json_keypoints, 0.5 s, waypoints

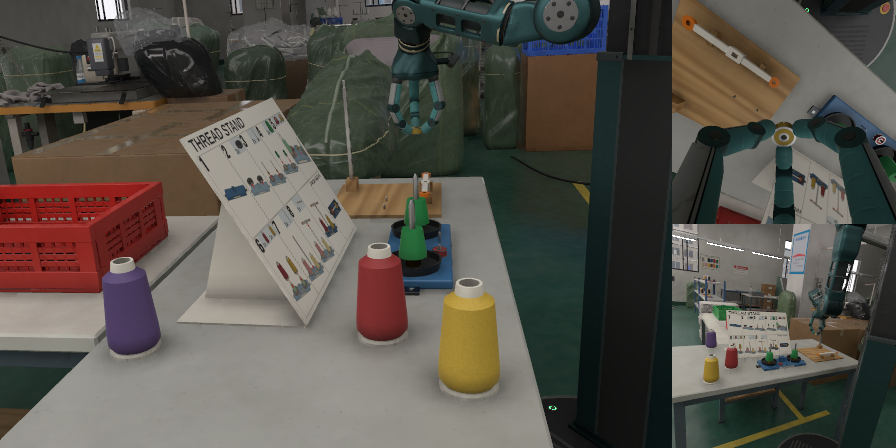R 201 -316 928, -1 0 -100, 52 85 0, 21, tips 0 -19 151, 16 9 151, -16 9 151. Base. Camera 941 764 1145, -43 -85 -30, -88 47 -6
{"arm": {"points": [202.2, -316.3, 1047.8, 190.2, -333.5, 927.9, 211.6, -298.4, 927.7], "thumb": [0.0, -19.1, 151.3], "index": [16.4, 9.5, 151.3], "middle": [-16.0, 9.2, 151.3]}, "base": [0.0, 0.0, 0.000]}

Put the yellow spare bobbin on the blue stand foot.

{"arm": {"points": [214.5, -201.4, 1010.7, 203.5, -209.4, 890.7, 222.2, -191.2, 890.7], "thumb": [0.0, -12.4, 148.4], "index": [8.5, 3.6, 147.2], "middle": [-8.9, 3.2, 148.3]}}
